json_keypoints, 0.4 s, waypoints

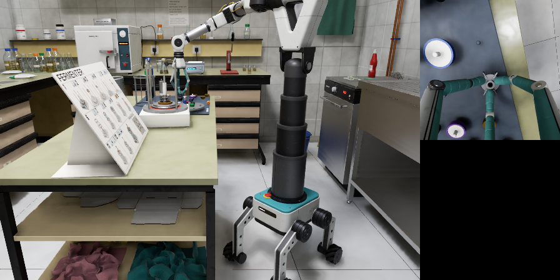R 156 -719 853, 0 0 -100, -100 -8 0, 19, tips 0 -16 199, 14 8 200, -14 8 200. Base. Camera 1223 869 1157, -60 -74 -30, -77 64 0
{"arm": {"points": [155.7, -718.3, 973.1, 175.1, -717.2, 853.1, 136.4, -720.2, 853.1], "thumb": [0.0, -16.0, 199.4], "index": [13.7, 7.7, 199.5], "middle": [-13.5, 7.8, 199.7]}, "base": [0.0, 0.0, 0.000]}

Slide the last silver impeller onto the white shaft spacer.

{"arm": {"points": [155.7, -718.1, 970.8, 172.5, -717.4, 850.8, 139.4, -720.0, 850.8], "thumb": [0.0, -12.5, 199.4], "index": [10.2, 6.2, 199.5], "middle": [-9.6, 5.4, 199.7]}, "base": [-0.1, 0.0, 0.000]}
